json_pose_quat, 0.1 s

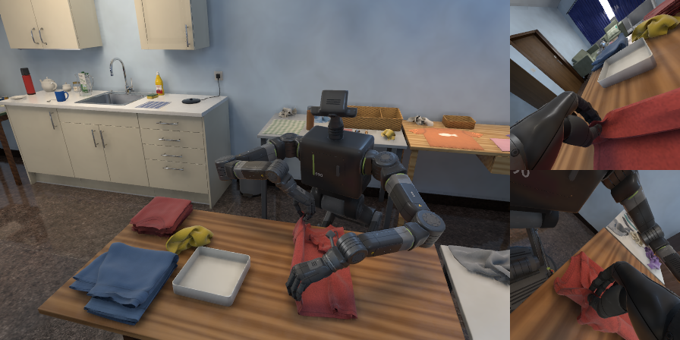R 338 8 110, 0 0 -100, -46 89 0, 1, tips 17 42 122, 21 58 125, 4 58 124, -12 53 121, -27 55 109. L 662 163 58, 22 -22 -95, -68 67 -31, 0, tips 15 -42 123, 20 -57 125, 5 -57 125, -13 -51 122, -27 -53 109. Base. Camera 1368 534 843, -73 -54 -42, -59 81 -2
{"right": {"position": [0.338, 0.008, 0.110], "rotation": [0.000, 0.236, -0.972, 0.002], "gripper": 0.001, "thumb": [0.017, 0.042, 0.122], "index": [0.021, 0.058, 0.125], "middle": [0.004, 0.058, 0.124], "ring": [-0.012, 0.053, 0.121], "little": [-0.027, 0.055, 0.109]}, "left": {"position": [0.662, 0.163, 0.058], "rotation": [0.060, -0.381, 0.911, -0.143], "gripper": 0.000, "thumb": [0.015, -0.042, 0.123], "index": [0.020, -0.057, 0.125], "middle": [0.005, -0.057, 0.125], "ring": [-0.013, -0.051, 0.122], "little": [-0.027, -0.053, 0.109]}, "base": [0.000, 0.000, 0.000]}

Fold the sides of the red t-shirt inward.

{"right": {"position": [0.337, 0.009, 0.108], "rotation": [-0.001, 0.235, -0.972, 0.003], "gripper": 0.000, "thumb": [0.017, 0.056, 0.116], "index": [0.020, 0.047, 0.121], "middle": [0.004, 0.054, 0.123], "ring": [-0.012, 0.054, 0.121]}, "left": {"rotation": [0.060, -0.379, 0.912, -0.145], "thumb": [0.017, -0.057, 0.116], "index": [0.020, -0.046, 0.121], "middle": [0.004, -0.051, 0.122]}}
